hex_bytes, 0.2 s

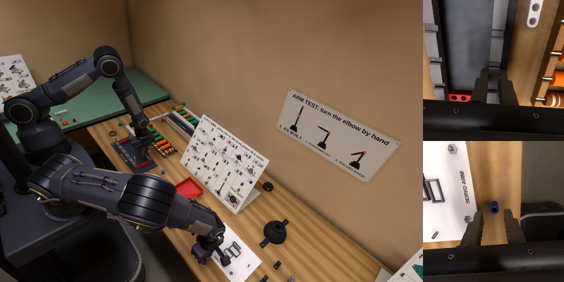R 62 875 357, 0 100 0, -74 0 -67, 30. L -277 891 890, 0 100 0, 74 0 67, 14. Base. Camera 930, 6 65 75, 100 -10 0

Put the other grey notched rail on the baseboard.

800800800800800800BA1800800800800800800BC6800800800
